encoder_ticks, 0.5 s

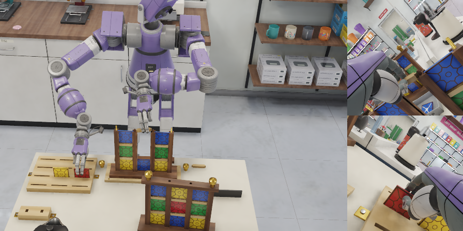R joints 70 55 -87 90 -16 -36 101, 590 -270 49, 45 0 -89, 89 0 45, 13, tips 19 63 113, 21 91 126, 4 91 125, -10 38 59. L joints 97 19 -91 111 17 -102 88, 534 -1 250, 42 17 -89, -90 -4 -44, 12, tips 20 -64 112, 21 -85 125, 4 -97 125, -10 -38 59. Torso joints 492. Base. Camera 2001 85 1367, -81 2 -58, -1 100 5
2839,2670,1060,3077,1869,1634,3199,13,19,63,113,21,91,126,4,91,125,-10,38,59,3156,2259,1013,3312,2237,891,3044,12,20,-64,112,21,-85,125,4,-97,125,-10,-38,59,492,0,0,2048

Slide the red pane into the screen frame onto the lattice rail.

2838,2669,1061,3075,1867,1635,3199,13,19,63,112,21,91,125,4,91,126,-10,37,59,3133,2276,1023,3324,2219,914,3076,0,21,-68,110,21,-75,124,4,-97,125,-10,-38,59,492,0,0,2048
